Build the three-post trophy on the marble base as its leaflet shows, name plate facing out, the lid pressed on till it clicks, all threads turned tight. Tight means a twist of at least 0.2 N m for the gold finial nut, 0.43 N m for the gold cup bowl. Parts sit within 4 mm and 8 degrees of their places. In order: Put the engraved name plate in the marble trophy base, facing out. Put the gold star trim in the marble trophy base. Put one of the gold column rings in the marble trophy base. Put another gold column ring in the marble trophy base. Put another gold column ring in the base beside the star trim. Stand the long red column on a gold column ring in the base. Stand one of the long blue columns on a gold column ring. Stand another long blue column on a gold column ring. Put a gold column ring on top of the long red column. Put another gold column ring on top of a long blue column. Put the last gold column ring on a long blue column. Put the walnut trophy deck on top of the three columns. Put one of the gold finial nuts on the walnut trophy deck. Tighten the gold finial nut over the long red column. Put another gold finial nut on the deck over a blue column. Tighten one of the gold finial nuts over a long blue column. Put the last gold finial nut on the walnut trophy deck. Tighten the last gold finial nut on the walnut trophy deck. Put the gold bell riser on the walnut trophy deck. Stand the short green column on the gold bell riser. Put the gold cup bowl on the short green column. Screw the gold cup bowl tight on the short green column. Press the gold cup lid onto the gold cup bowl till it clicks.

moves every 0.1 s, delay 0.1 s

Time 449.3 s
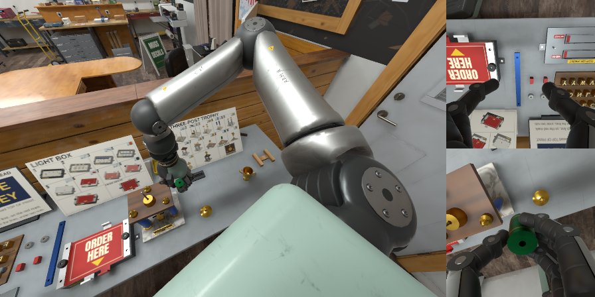C549 R453622317500600500599500514029t500477645i523507646m500524647r477506645e511523347 L331631242500600500406500466055t500537644i523398629m500464647r477397629e368538181

R446477481e454489470
R451481483e459482465
R465489488e471486472
R480495492
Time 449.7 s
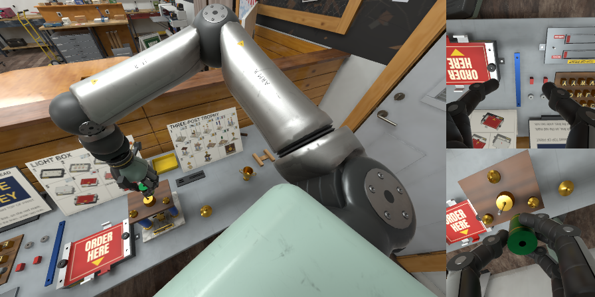C549 R430613309500600500599500514029t500477645i523507646m500524647r477506645e494516334 L331631242500600500406500466055t500537645i523398629m500464647r477397629e368538181

R492498497i500496499
hold
hold
hold
